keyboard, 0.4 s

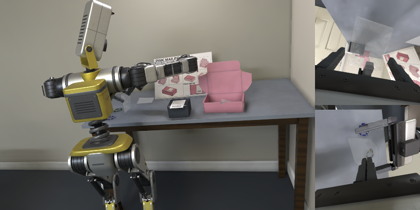R -264 433 1463, -69 71 16, -69 -70 17, 1. L -287 454 1458, 80 57 -19, 24 0 97, 110. Base. Camera 571, -6 35 94, 98 17 0

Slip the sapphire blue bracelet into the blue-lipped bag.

R> x1 L> a12 r13 w3
